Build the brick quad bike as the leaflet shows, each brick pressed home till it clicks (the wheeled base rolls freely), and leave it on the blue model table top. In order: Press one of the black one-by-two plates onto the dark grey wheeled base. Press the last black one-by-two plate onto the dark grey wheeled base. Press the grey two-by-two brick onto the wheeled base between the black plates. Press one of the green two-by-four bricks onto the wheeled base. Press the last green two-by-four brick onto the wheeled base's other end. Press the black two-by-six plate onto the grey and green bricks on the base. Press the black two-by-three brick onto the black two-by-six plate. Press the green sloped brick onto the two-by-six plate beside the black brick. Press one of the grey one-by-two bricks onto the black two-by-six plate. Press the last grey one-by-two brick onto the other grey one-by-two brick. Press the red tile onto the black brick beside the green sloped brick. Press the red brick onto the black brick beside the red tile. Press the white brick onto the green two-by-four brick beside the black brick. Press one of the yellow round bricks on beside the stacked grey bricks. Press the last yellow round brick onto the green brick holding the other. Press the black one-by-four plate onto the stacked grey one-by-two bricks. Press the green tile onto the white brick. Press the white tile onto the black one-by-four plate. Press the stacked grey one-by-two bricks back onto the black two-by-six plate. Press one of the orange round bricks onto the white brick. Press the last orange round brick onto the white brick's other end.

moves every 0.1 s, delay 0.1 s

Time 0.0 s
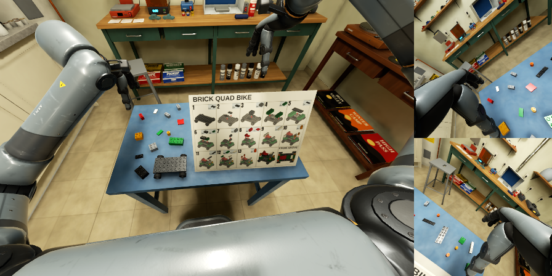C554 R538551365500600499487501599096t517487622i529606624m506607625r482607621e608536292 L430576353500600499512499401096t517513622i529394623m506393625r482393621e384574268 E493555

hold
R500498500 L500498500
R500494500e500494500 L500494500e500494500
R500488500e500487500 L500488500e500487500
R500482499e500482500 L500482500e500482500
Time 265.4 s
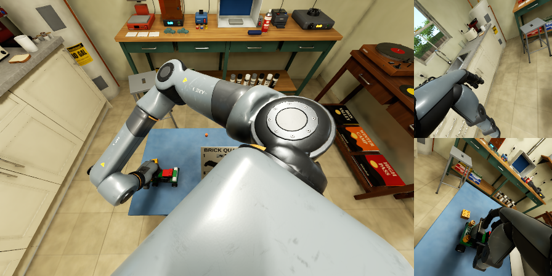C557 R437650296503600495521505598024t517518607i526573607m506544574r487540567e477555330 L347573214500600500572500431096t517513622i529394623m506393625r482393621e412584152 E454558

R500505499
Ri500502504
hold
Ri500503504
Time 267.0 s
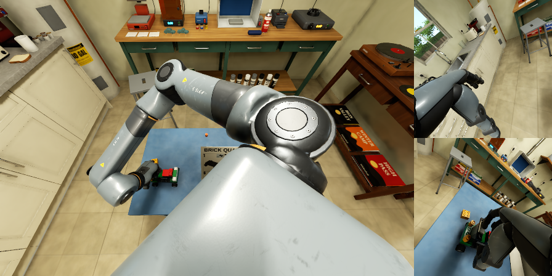C557 R437649295503600495521504598024t517519607i526574609m506544575r487540567e477554330 L347573214500600500572500431096t517513622i529394623m506393625r482393621e412584152 E454558

R501492501
R500486501
R500483501i500502500
R501485500i500500499
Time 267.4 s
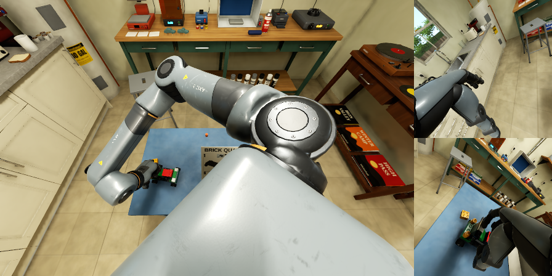C557 R438646295503600494521505598026t517519607i527578613m506544575r487540567e478552331 L347573214500600500572500431096t517513622i529394623m506393625r482393621e413584151 E454558

R501489499i500499498
R500492500i500498498
R499493501i500498498
R500496500i500498498
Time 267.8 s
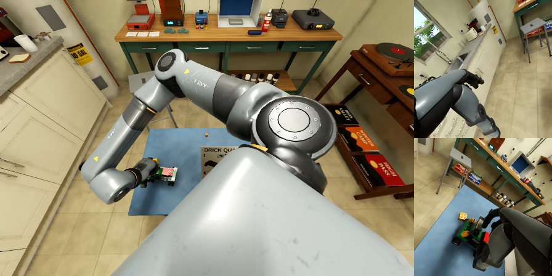C557 R438641295503600493521506598026t517518607i527577611m506544575r487540567e479549332 L347573214500600500572500431096t517513622i529394623m506393625r482393621e412584152 E454558

R500498500
hold
hold
hold
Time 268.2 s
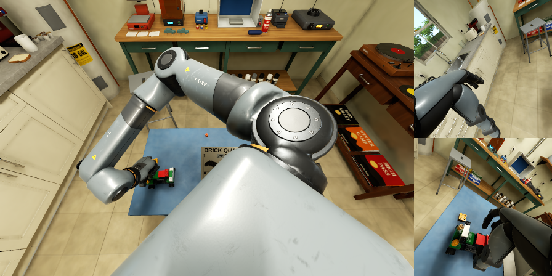C557 R437640295504600493521506598024t517519607i527575609m506544575r487540567e479549333 L347573214500600500572500431096t517513622i529394623m506393625r482393621e412584151 E454558

Rt500499502i500501503m500500501
Rt500494509i500508511m500502514
Rt499483515i501520515m500513534
Rt500475513i502526511m500543546
Rt500475505i502521503m500554534
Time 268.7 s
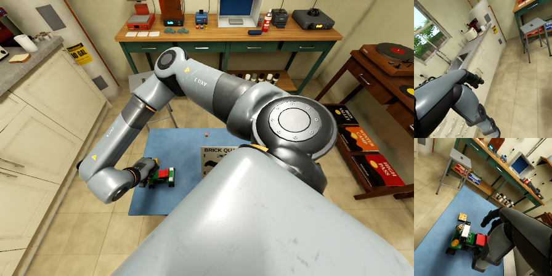C557 R437640295504600493521506598046t517508620i528590623m506549600r487540567e479549333 L347573214500600500572500431096t517513622i529394623m506393625r482393621e412584151 E454558

Rt500485500i501510499m500548515
Ri500503499m500527502
Rt500498499m500512499
Rt500499500
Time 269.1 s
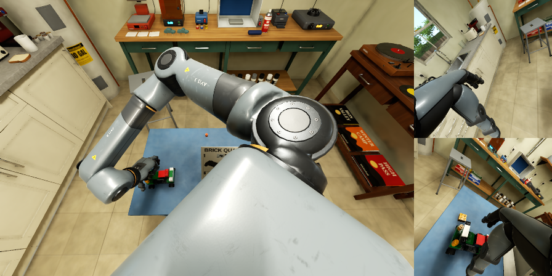C557 R437640295504600493521506598096t517488622i529604624m506604625r487540567e479549333 L347573214500600500572500431096t517513622i529394623m506393625r482393621e412584151 E454558

Rt500507502i500497501m500498500
R500494500500497500500t500513502i499491501m500492500
R499488500500492500500t500517501i499489501m500487500
R496488502499485500500t500512500i499488500m500488500
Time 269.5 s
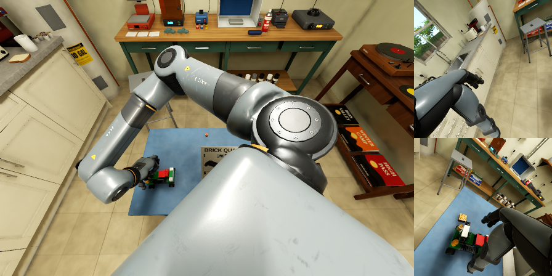C557 R437639295504600494519506598093t517494624i529602625m506603625r487540567e479548333 L347573214500600500572500431096t517513622i529394623m506393625r482393621e412584151 E454558

R494493503498478501500t500509500i499489500m500488500
R494497503498474501500t500511500i499489500m500488500
R494499503498473500500t500515500i499489500m500488500
R495501502498473500500t500513500i499489500m500488500e513491510
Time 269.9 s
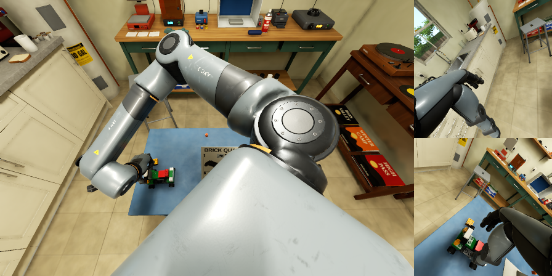C557 R435636296505600493490508599062t517509624i527586625m506587624r487540567e481541335 L347573214500600500572500431096t517513622i529394623m506393625r482393621e412584152 E454558

R495501502498473500500t500510500i499489500m500488500e512492509
R495501502498473500500t500503500m500492500
R495501502498473500500t500502499i500497499m500498499r500500499
R496501502498474500500t500499500i500498500m500499500r500501500
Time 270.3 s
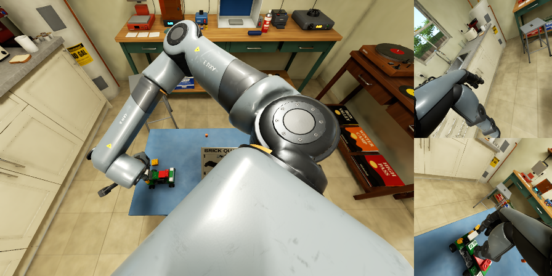C557 R433637297509599492447511584035t517522624i526573625m506573625r487540567e486538339 L347574214500600500572500431096t517513622i529394623m506393625r482393621e413585151 E454558

R496501503498474499500t500500499r500501500
R495501502498474499500t500506499i500496500m500496500r500500499
R495502502498473499500t500501500i500498500m500499500r500499500
R496503502498473498500t500501500i500498500m500499500
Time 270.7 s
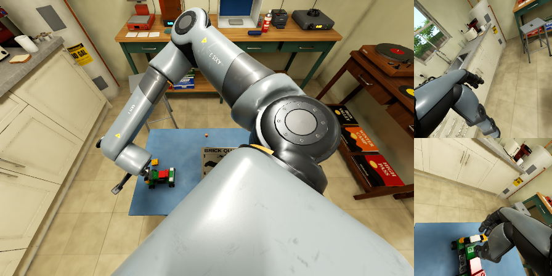C557 R431638298512599493422514561032t517523623i526571625m506572624r487541566e491534341 L347574214500600500572500431096t517513622i529394623m506393625r482393621e413585151 E454558

R496502502498473498500t500506499i500495499m500496499r500500499
R495503502498473498500t500499500i500499500m500499500r500500501
R495504502499474498500t500505499i500497499m500497499r500500499
R495507501499475498500t500497501i500502501m500500501r500500501
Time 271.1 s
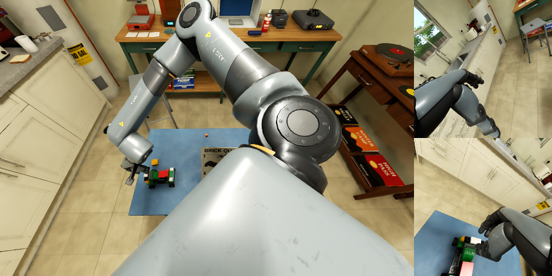C557 R429639299518598497405518524024t517527623i525567624m506568624r487540566e494530343 L347574214500600500572500431096t517513622i529394623m506393625r482393621e413585151 E454558

R495510501499478498500
R497509502499486499500
R499508501
R500506500
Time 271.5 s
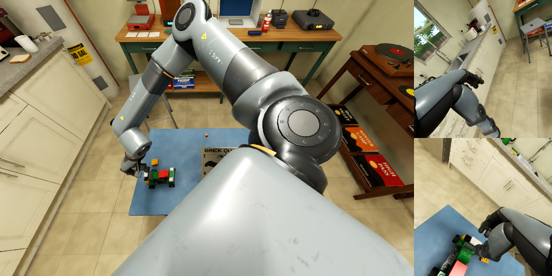C557 R428643299520598501402520493028t517525623i526569625m506569625r487540567e493530342 L347574214500600500572500431096t517513622i529394623m506393625r482393621e413585151 E454558

R500504500
R500502500
hold
hold
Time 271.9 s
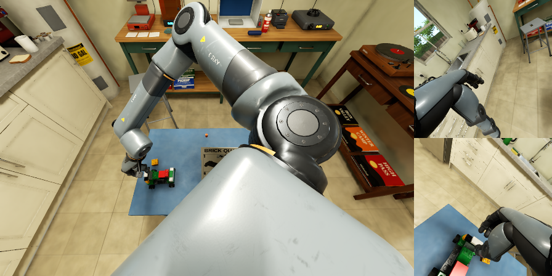C557 R427645299520598501402520494028t517525623i526569625m506569625r487540567e492532342 L347574214500600500572500431096t517513622i529394623m506393625r482393621e413585151 E454558

hold
R501500500
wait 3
R502506500500499500500
R503512501
R503514501500499500500
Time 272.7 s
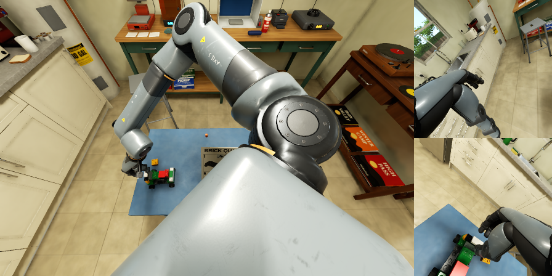C557 R428645299520598501402520493028t517525623i526569625m506569625r487540567e492532342 L347574214500600500572500431096t517513622i529394623m506393625r482393621e413585151 E454558

R502512501
R502509500
R502506499
hold
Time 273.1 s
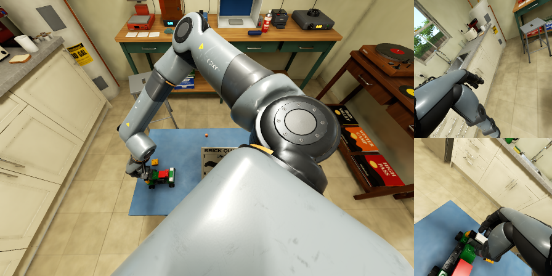C557 R429651300520598501402520492028t517525623i526569625m506569625r487540567e491536342 L347574214500600500572500431096t517513622i529394623m506393625r482393621e413585151 E454558

hold
hold
Rt500505500i499493500m500495500
hold
Rt500505500i499493499m500494500
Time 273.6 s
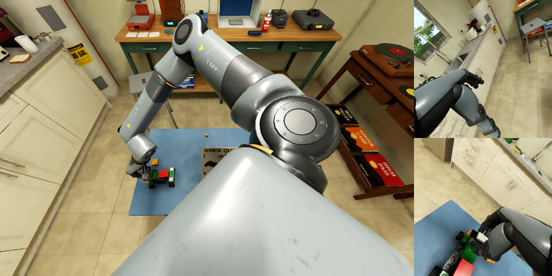C557 R429651299520598501402520492026t517525624i525568625m506568625r487540567e491536342 L347574214500600500572500431096t517513622i529394623m506393625r482393621e413585151 E454558

Rt500504500i499492499m500494500
Rt500504500m500494500
Rt500501500i500497500m500494500
Rt500499500i500501500m500494500
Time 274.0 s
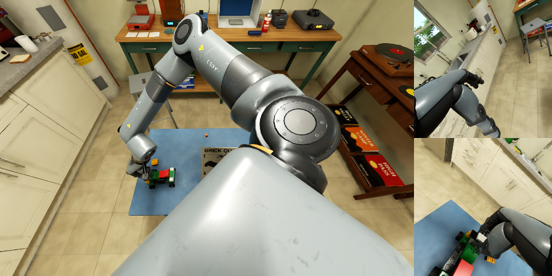C557 R429651299520598501402520492014t517530624i525559625m506560625r487540567e491536342 L347574214500600500572500431096t517513622i529394623m506393625r482393621e413585151 E454558

Rt501507498i500496499m500497498
Rt502520494i499491497m500494496r500500497
Rt503530489i499486495m500490493
Rt503529488i499486494m500487493r500500497
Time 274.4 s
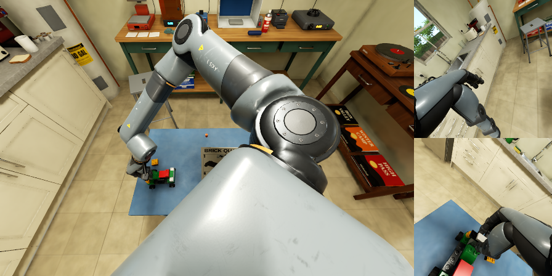C557 R429651299520598501402520492011t517531623i524558625m506558625r487540565e491536342 L347574214500600500572500431096t517513622i529394623m506393625r482393621e413585151 E454558

R501500501500500502500i499485494r500500497
R503501501500500505500t504528489r500500497
R505501501499500507500r500500497
R506501501499500508500r500500497
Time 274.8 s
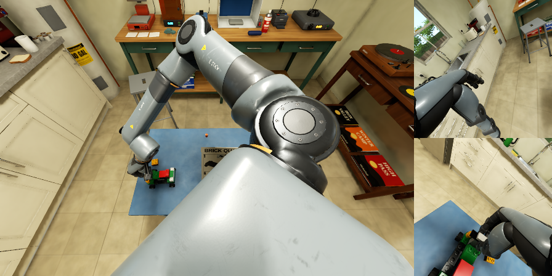C557 R430651300515599501402515492010t517532623i524558625m506558624r487540562e493537343 L347574214500600500572500431096t517513622i529394623m506393625r482393621e413585152 E454558

R505502501499500508500
R504502501500500508500r500501497
R504503501500500507500
R504503501500500505500
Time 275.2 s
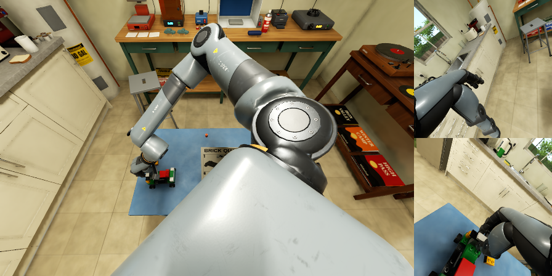C557 R431651300504600500400504492010t517532623i524558625m506558624r487541558e501542347 L347574214500600500572500431096t517513622i529394623m506393625r482393621e413585151 E454558

R502502501500500503500r500501499
hold
hold
hold
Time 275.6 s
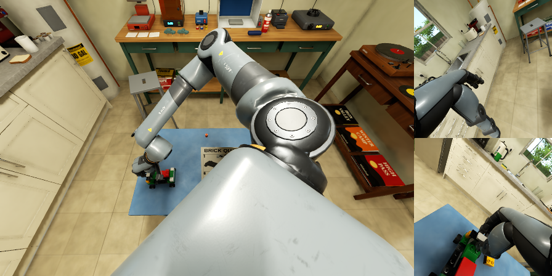C557 R431651300500600500400500492010t517532623i524558625m506558624r487542557e505545348 L347574214500600500572500431096t517513622i529394623m506393625r482393621e413585152 E454558

hold
hold
R502504501500500501500
R502505501500500502500
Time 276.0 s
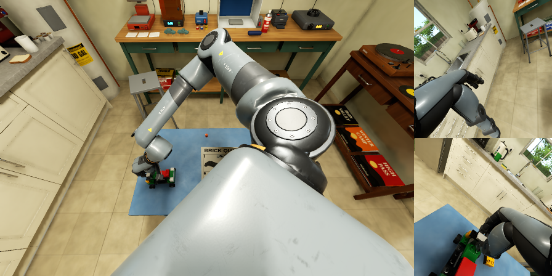C557 R431651300500600500400499492010t517532623i524558625m506558624r487542557e505545348 L347574214500600500572500431096t517513622i529394623m506393625r482393621e413585152 E454558

R502506501
R502507501
R501507501
R501507501
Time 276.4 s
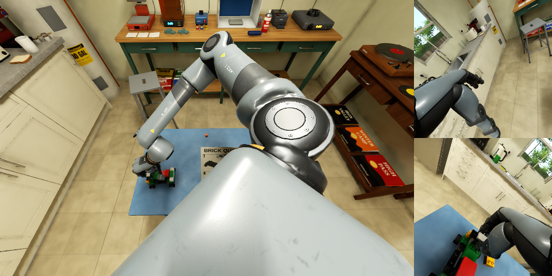C557 R431652300497600500400497492010t517532623i524558625m506558624r487542557e507547349 L347574214500600500572500431096t517513622i529394623m506393625r482393621e413585152 E454558

hold
hold
R502504501
R502501501
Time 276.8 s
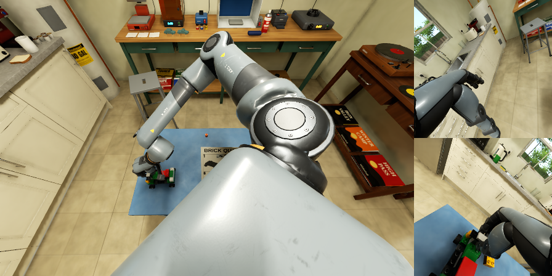C557 R431652300497600500400497492010t517532623i524558625m506558624r487542557e507547349 L347574214500600500572500431096t517513622i529394623m506393625r482393621e413585152 E454558

R504501501
R507501501
R511501502
R514501502
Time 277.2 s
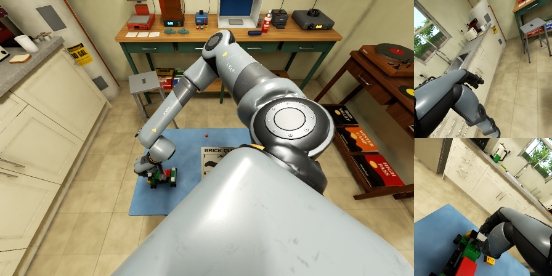C557 R434651300498600500400498492010t517532623i524558625m506558624r487542557e508546349 L347574214500600500572500431096t517513622i529394623m506393625r482393621e413585151 E454558

R514501502
R513501502
R510501502i499484493r500501500
R507501501
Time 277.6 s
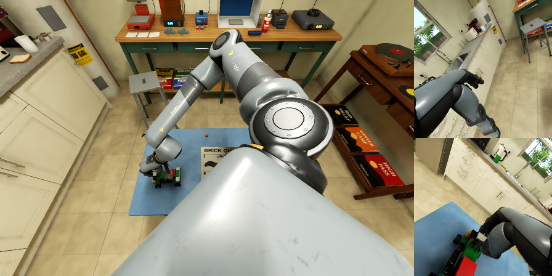C557 R439651300498600500400498492010t517532623i524558625m506558624r487542557e513546350 L347574214500600500572500431096t517513622i529394623m506393625r482393621e413585151 E454558

hold
R501501501
hold
hold
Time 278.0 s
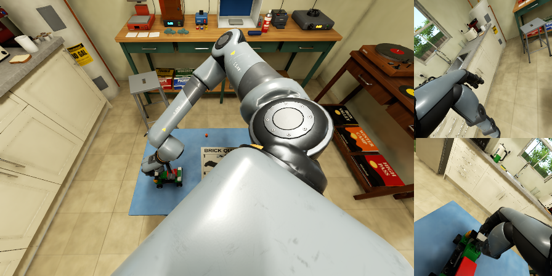C557 R440651300498600500400498492010t517532623i524558625m506558624r486543557e515546351 L347574214500600500572500431096t517513622i529394623m506393625r482393621e413585152 E454558

Rt503520493i499489496m500491496
R500500501t501506499i500497499m500497499
Rt500499500i500501500m500501500
R500500500t500499500i500501500m500501500
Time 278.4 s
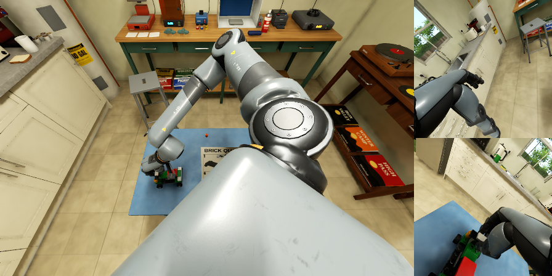C557 R441651301498600500400498492011t517531624i525558625m506558625r486543557e515546351 L347574214500600500572500431096t517513622i529394623m506393625r482393621e413585152 E454558

Rt500499500i500502500m500502500
R500499500t500498500i500502500m500502500
R500493500t500494500i501508500m500507500r500499502
R501485500500501501500t500493500i501508500m500508500r500499505
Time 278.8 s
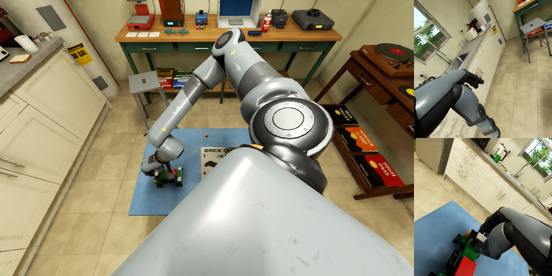C557 R441651300498600500400498492016t517528624i525561625m506561625r486543557e515546350 L347574214500600500572500431096t517513622i529394623m506393625r482393621e413585151 E454558

R505479505500504501500t500497500r500499505e510483502 Le500500500
R510478512500509500500r500499505
R515487517500518499500r500499505
R517498519499525500500r500499504
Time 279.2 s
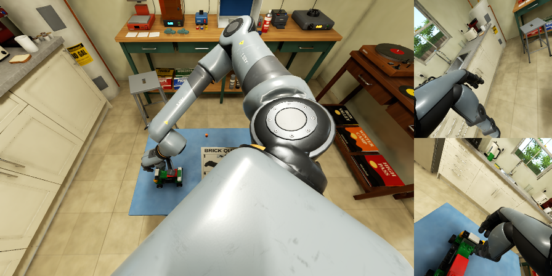C557 R443642304497600500400497502028t517524624i525569625m506568625r487541563e520540351 L347574214500600500572500431096t517513622i529394623m506393625r482393621e413585152 E454558

R518504521500528500500r500499503
R517505521500528500500
R517506520500528500500
R517506519500529500500
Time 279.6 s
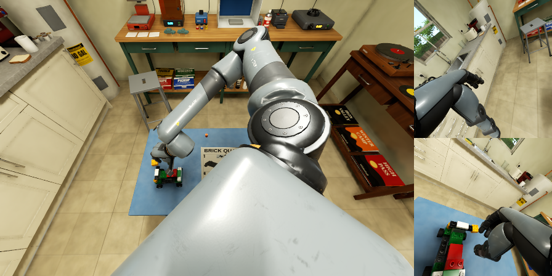C557 R451644312498600500409498542028t517524624i525569625m506568625r487540567e529545352 L347574214500600500572500431096t517513622i529394623m506393625r482393621e413585151 E454558

R517506520500529500500
R517506520500528500500
R517507520500528499500
R517507519500528499500
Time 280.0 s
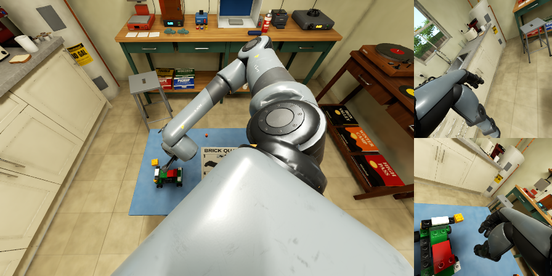C557 R458646321498600500435498576028t517524624i525569625m506568625r487540567e534550351 L347574214500600500572500431096t517513622i529394623m506393625r482393621e413585151 E454558

R517506519500529500500
R517506519500528500500
R516506520500528499500
R517507520500529499500
